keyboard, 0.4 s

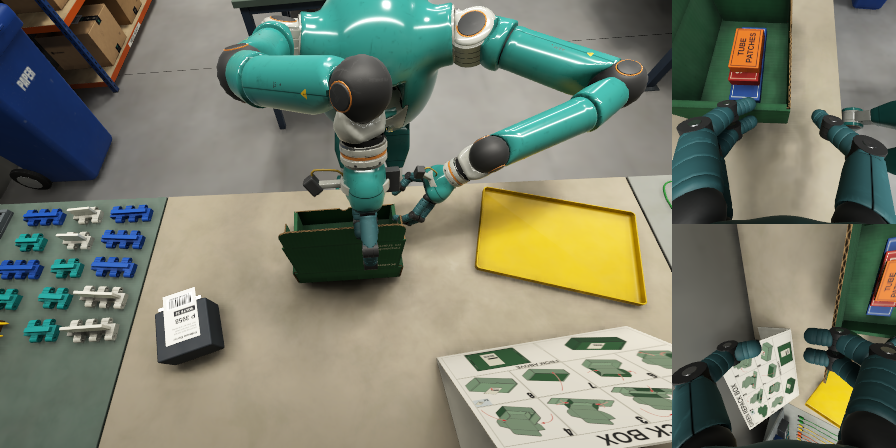R 10 467 194, 2 89 -46, -4 47 88, 42, tips 0 -31 130, 12 27 129, -12 27 129. L 97 702 407, -70 71 -4, -4 2 100, 61, tips 0 40 145, 12 -38 146, -12 -39 147. Base. Camera 785, -8 89 45, 100 9 0

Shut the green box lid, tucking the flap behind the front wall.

R> a2 f6 w26 z4 index 0 1 1 middle 0 1 1
